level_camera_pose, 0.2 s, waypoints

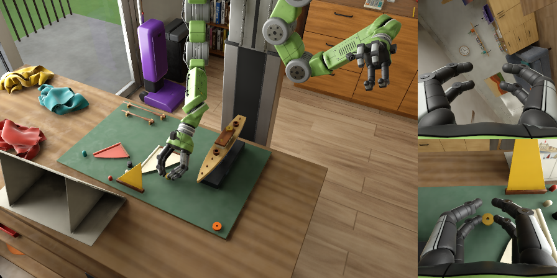R -134 883 752, -37 57 -73, -89 0 45, 15, tips 19 -16 146, 18 15 147, -18 19 147, -18 -18 147. L 444 499 780, -45 9 -89, 48 86 -15, 46, tips 18 31 131, 18 -31 131, -18 -31 131, -18 31 131. Base. Camera 935, 1 69 72, 100 -1 0
R467721438463557427411500545015t500500500i500500500m500500500r500500500 L611625445455509411548586485046t500500500i500500500m500500500r500500500 B500500500

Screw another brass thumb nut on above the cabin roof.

R467723438463557427411500545015t500499500m500487495r500509497 L611625445455509411548587485046
